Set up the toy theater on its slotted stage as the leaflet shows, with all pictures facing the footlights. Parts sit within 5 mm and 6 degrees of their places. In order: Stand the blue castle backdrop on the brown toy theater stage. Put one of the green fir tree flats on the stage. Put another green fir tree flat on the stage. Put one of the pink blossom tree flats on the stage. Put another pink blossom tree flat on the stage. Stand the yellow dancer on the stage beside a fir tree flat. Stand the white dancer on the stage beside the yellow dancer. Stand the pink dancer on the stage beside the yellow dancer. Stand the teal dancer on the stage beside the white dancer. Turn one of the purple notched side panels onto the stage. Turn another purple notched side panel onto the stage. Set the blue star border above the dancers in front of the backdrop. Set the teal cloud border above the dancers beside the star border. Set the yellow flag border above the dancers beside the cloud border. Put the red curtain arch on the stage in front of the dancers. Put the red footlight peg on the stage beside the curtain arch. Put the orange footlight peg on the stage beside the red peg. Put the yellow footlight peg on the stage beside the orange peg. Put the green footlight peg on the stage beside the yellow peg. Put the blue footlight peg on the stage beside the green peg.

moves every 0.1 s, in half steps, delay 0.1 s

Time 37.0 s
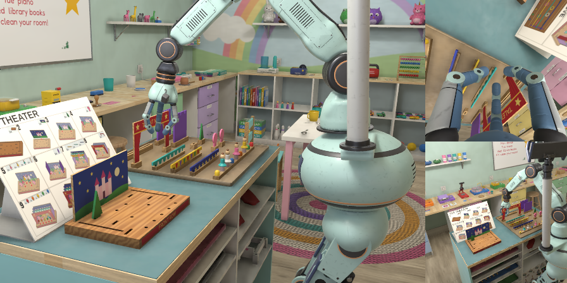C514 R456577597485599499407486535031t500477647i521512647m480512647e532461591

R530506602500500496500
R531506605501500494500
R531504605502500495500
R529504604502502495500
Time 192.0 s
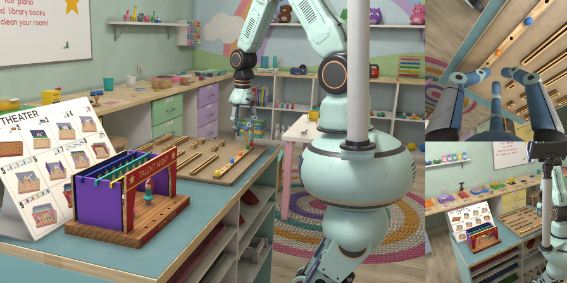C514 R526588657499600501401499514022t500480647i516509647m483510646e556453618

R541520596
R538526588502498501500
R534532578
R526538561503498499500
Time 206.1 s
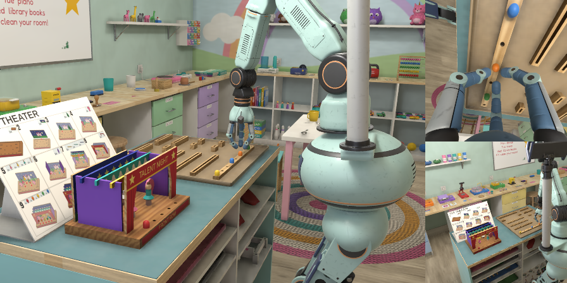C514 R524603651499600502419498559021t500481647i516509646m483510646e547461624

hold
R500516500498500499500
R500530500
R500532500498502499500
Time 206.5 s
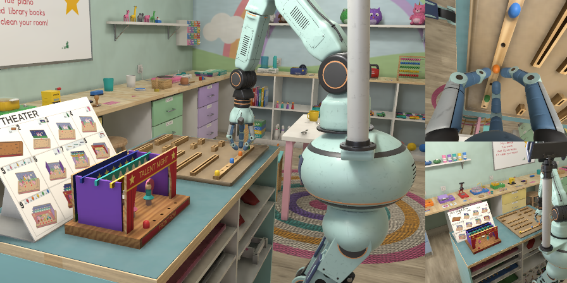C514 R525606650500600501419499559021t500481647i516509646m483510646e546462625

R500524500
R501514498
hold
R500500500
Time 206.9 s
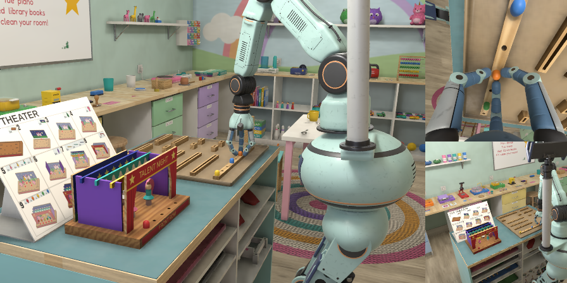C514 R525610650500600501419500559021t500481647i516509646m483510646e544466627

hold
Rt500505500i496498500m504498500
hold
Rt500505500m504498500
Rm504497500
Rt500500499i501500500m504497500
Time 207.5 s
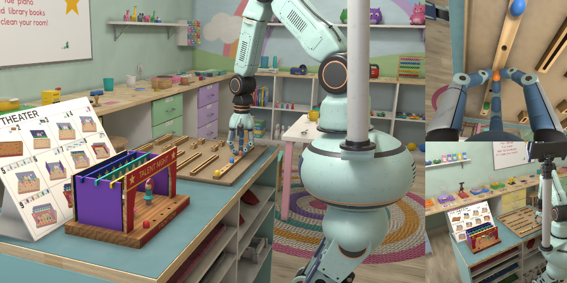C514 R525610650500600501419499559014t500485647i513508647m487508646e544466627

Rm504497500
Rt500504498i496498498m503498498
Rt500508497i491495496m505497496
Rt500506498i493497497m502499497
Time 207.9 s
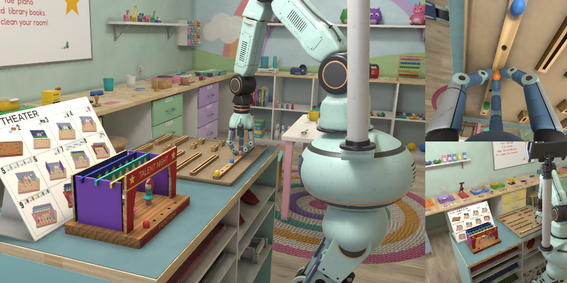C514 R525610650500600501419499559013t500485646i514508647m490506647e544466627

Rt500504499m503498498
R500498500i495496497
R499482502500498500500i495496498
R498466499
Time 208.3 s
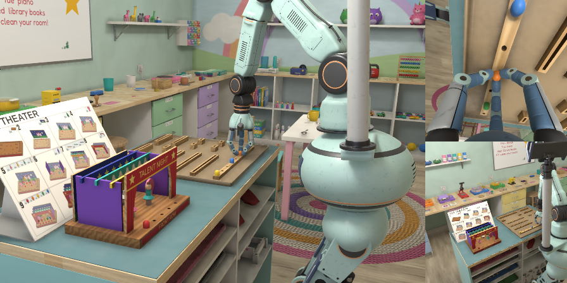C514 R525610650500600501419499559012t500486647i513508646m489507646e544466627

R495452482501498503500
R488446462
R479454434501500503500
R471472411501500503500
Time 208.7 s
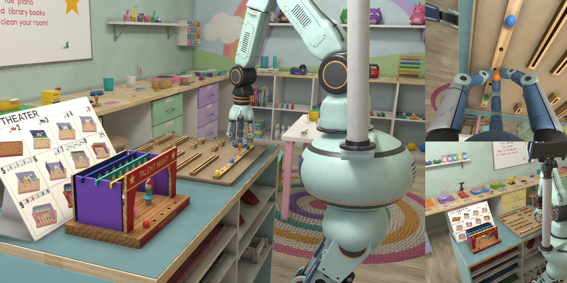C514 R523600646499600502419498558012t500486647i513508647m489506646e548458620

R468484399500500504500
R465492395500500504500t500505498i494495497m505498498
R465494395502500505500i493494496m506498497
R463494394501500507500t500506498m506497497
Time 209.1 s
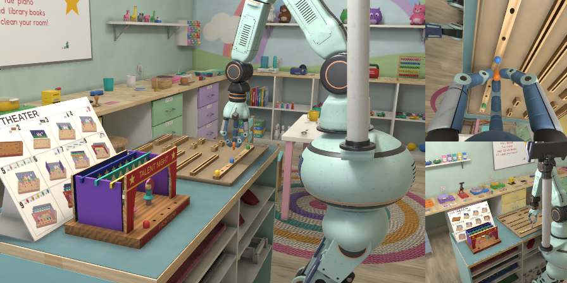C514 R516596625496600503419495558011t500486647i513508647m489507646e547453607

R464496393499500506500
R463496394499500506500
R465496395501500507500
R464498393501500507500
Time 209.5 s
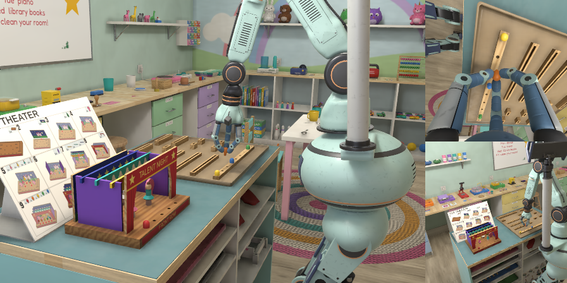C514 R508595602491600504419490558011t500486647i513508647m489507646e544451594

R466498393501500507500
R466498393501500507500
R464496393501500507500
R463496394500500509500
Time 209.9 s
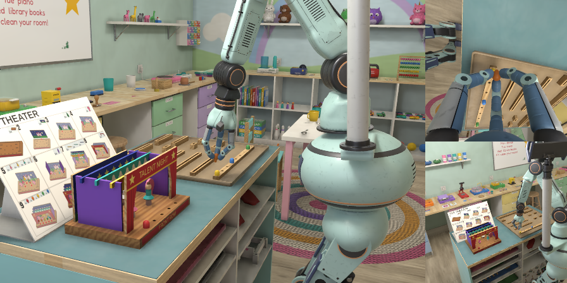C514 R500594579486599506420485558011t500486647i513508647m489507646e542452580

R464498397500500509500t500505497i494495496m504498498
R464496397501500507500i493494496m505497498
R465496395501498507500i494495496m504498498
R463496394501498507500t500504498i495496497m503499499
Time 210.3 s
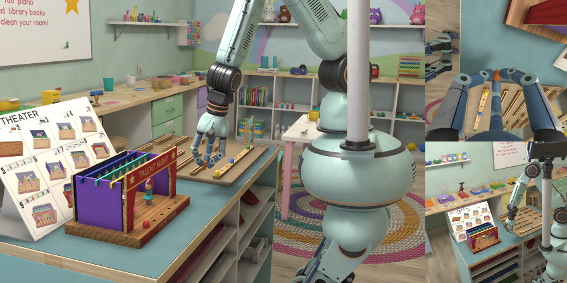C514 R492593556481598508421480557011t500486647i513507646m489507646e541454567

R463494394501500507500
R463494394501500507500i494495497
R464496397499500506500
R464496397500500504500
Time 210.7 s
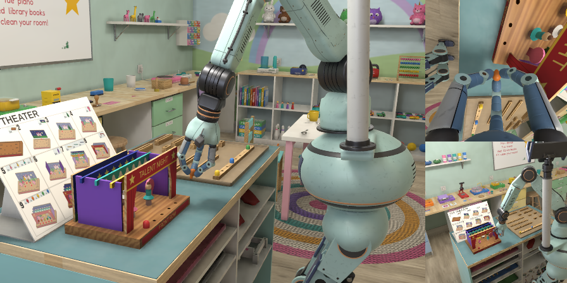C514 R484591532476597510422475557011t500486646i513507646m489507646e539459555

R462498396502500505500
R460504397501500507500
R459516410m503498498
R457528424500498504500i493495496
